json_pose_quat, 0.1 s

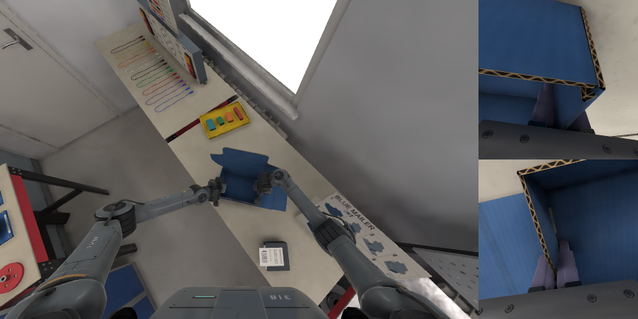R 377 -122 16, -9 2 -100, 24 97 0, 7. L 440 115 32, 47 -4 -88, 19 98 6, 16. Base. Head 0 69. Camera 216 0 967, 36 0 -93, 0 -100 0
{"right": {"position": [0.377, -0.122, 0.016], "rotation": [0.048, -0.118, -0.992, -0.004], "gripper": 0.007}, "left": {"position": [0.440, 0.115, 0.032], "rotation": [0.242, 0.102, 0.965, 0.005], "gripper": 0.016}, "base": [0.000, 0.000, 0.000], "head": [0.000, 1.200]}

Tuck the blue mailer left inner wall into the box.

{"right": {"position": [0.374, -0.123, 0.010], "rotation": [0.059, -0.119, -0.991, -0.005], "gripper": 0.000}, "left": {"position": [0.439, 0.117, 0.015], "rotation": [0.245, 0.099, 0.964, 0.015], "gripper": 0.026}}
